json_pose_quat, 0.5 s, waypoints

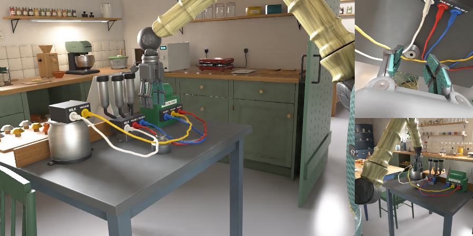R 740 -427 189, 0 0 -100, -58 -81 -1, 60. Camera 626 769 433, 2 -97 -25, -100 -1 -4
{"arm": {"position": [0.740, -0.427, 0.189], "rotation": [0.003, -0.952, 0.305, -0.001], "gripper": 0.060}}

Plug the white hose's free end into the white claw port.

{"done": true}
